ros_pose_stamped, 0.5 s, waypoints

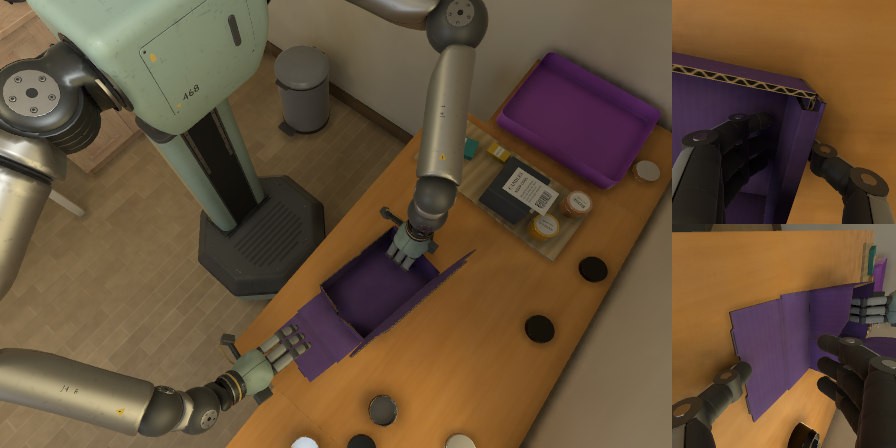R 504 -255 46, 15 78 -60, 10 60 80, 62, tips 0 -40 145, 23 39 146, 0 39 146, -23 40 146. L 563 98 21, 2 -2 -100, 5 100 -1, 28, tips 0 24 145, 23 -21 146, 0 -22 147, -23 -22 147. Base. Camera 618 -241 957, -24 28 -93, 75 66 0
right_pose: {position: {x: 0.5042, y: -0.2546, z: 0.0461}, orientation: {x: 0.076, y: 0.893, z: 0.442, w: 0.044}}
right_gripper: {position: 0.0620}
right_thumb: {thumb_x: 0.0000, thumb_y: -0.0403, thumb_z: 0.1449}
right_index: {index_x: 0.0230, index_y: 0.0393, index_z: 0.1464}
right_middle: {middle_x: 0.0000, middle_y: 0.0394, middle_z: 0.1464}
right_ring: {ring_x: -0.0230, ring_y: 0.0395, ring_z: 0.1463}
left_pose: {position: {x: 0.5630, y: 0.0978, z: 0.0206}, orientation: {x: 0.024, y: 1.000, z: -0.007, w: 0.012}}
left_gripper: {position: 0.0282}
left_thumb: {thumb_x: 0.0000, thumb_y: 0.0240, thumb_z: 0.1453}
left_index: {index_x: 0.0230, index_y: -0.0208, index_z: 0.1464}
left_middle: {middle_x: 0.0000, middle_y: -0.0219, middle_z: 0.1468}
left_ring: {ring_x: -0.0230, ring_y: -0.0221, ring_z: 0.1467}
base: {forward: 0.0000, left: 0.0000, turn_left: 0.000}

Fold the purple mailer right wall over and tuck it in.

right_pose: {position: {x: 0.5066, y: -0.2455, z: 0.0529}, orientation: {x: 0.075, y: 0.891, z: 0.445, w: 0.042}}
right_gripper: {position: 0.0668}
right_thumb: {thumb_x: 0.0000, thumb_y: -0.0451, thumb_z: 0.1457}
right_index: {index_x: 0.0230, index_y: 0.0395, index_z: 0.1464}
right_middle: {middle_x: 0.0000, middle_y: 0.0398, middle_z: 0.1465}
right_ring: {ring_x: -0.0230, ring_y: 0.0399, ring_z: 0.1463}
left_pose: {position: {x: 0.5625, y: 0.0998, z: 0.0064}, orientation: {x: 0.023, y: 1.000, z: 0.001, w: 0.020}}
left_gripper: {position: 0.0341}
left_thumb: {thumb_x: 0.0000, thumb_y: 0.0239, thumb_z: 0.1454}
left_index: {index_x: 0.0230, index_y: -0.0362, index_z: 0.1503}
left_middle: {middle_x: 0.0000, middle_y: -0.0278, middle_z: 0.1494}
left_ring: {ring_x: -0.0230, ring_y: -0.0220, ring_z: 0.1467}
base: {forward: 0.0000, left: 0.0001, turn_left: 0.001}
